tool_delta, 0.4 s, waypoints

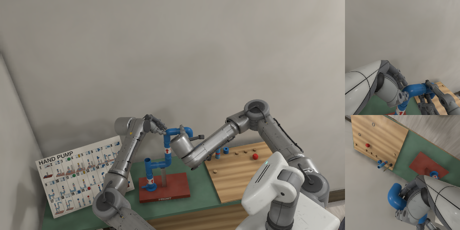R -8 920 1142, -6 -4 100, 0 100 4, 27, tips 15 28 134, 26 72 135, 7 71 135, -11 47 60. L -93 906 1135, 69 72 10, 14 1 -99, 14, tips 16 -36 133, 25 -66 135, 6 -67 135, -11 -44 69. Base. Camera 1300, -3 58 81, 100 6 0

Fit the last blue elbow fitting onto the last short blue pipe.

R501500500500500500504t500497500i501503500m501504500r500499500 L501500500499501500508t499505501i500496500m500498500r500500502 B500500500
